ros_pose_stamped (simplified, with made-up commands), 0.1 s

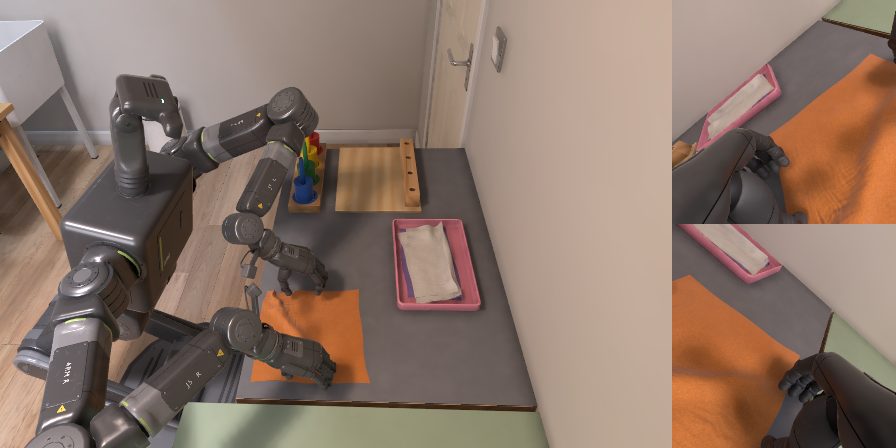R 473 -234 30, 0 3 -100, 98 19 1, 53, tips 15 13 125, 21 81 126, 4 81 125, -13 81 122, -28 84 109. L 428 -25 36, 4 1 -100, -99 -16 -4, 53, tips 15 -12 125, 21 -81 126, 4 -81 125, -13 -80 122, -28 -79 109. Base. Camera 633 -726 891, -12 73 -67, 99 14 -4
right_pose: {position: {x: 0.4727, y: -0.2342, z: 0.0297}, orientation: {x: -0.638, y: -0.770, z: -0.013, w: 0.008}}
right_gripper: {position: 0.0532}
right_thumb: {thumb_x: 0.0150, thumb_y: 0.0129, thumb_z: 0.1246}
right_index: {index_x: 0.0212, index_y: 0.0810, index_z: 0.1256}
right_middle: {middle_x: 0.0037, middle_y: 0.0811, middle_z: 0.1253}
right_ring: {ring_x: -0.0128, ring_y: 0.0814, ring_z: 0.1220}
right_little: {little_x: -0.0276, little_y: 0.0835, little_z: 0.1095}
left_pose: {position: {x: 0.4275, y: -0.0255, z: 0.0361}, orientation: {x: -0.762, y: 0.648, z: -0.014, w: 0.017}}
left_gripper: {position: 0.0534}
left_thumb: {thumb_x: 0.0153, thumb_y: -0.0125, thumb_z: 0.1248}
left_index: {index_x: 0.0209, index_y: -0.0809, index_z: 0.1257}
left_middle: {middle_x: 0.0043, middle_y: -0.0808, middle_z: 0.1255}
left_ring: {ring_x: -0.0128, ring_y: -0.0798, ring_z: 0.1218}
left_little: {little_x: -0.0277, little_y: -0.0795, little_z: 0.1090}
base: {forward: 0.0000, left: 0.0000, turn_left: 0.000}

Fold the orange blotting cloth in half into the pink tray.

right_gripper: {position: 0.0535}
right_thumb: {thumb_x: 0.0151, thumb_y: 0.0126, thumb_z: 0.1246}
right_index: {index_x: 0.0211, index_y: 0.0809, index_z: 0.1256}
right_middle: {middle_x: 0.0037, middle_y: 0.0813, middle_z: 0.1253}
right_ring: {ring_x: -0.0128, ring_y: 0.0816, ring_z: 0.1220}
right_little: {little_x: -0.0275, little_y: 0.0837, little_z: 0.1094}
left_pose: {position: {x: 0.4294, y: -0.0240, z: 0.0290}, orientation: {x: -0.770, y: 0.638, z: -0.005, w: 0.006}}
left_gripper: {position: 0.0461}
left_thumb: {thumb_x: 0.0153, thumb_y: -0.0155, thumb_z: 0.1248}
left_index: {index_x: 0.0209, index_y: -0.0759, index_z: 0.1257}
left_middle: {middle_x: 0.0043, middle_y: -0.0758, middle_z: 0.1255}
left_ring: {ring_x: -0.0128, ring_y: -0.0748, ring_z: 0.1218}
left_little: {little_x: -0.0276, little_y: -0.0770, little_z: 0.1090}
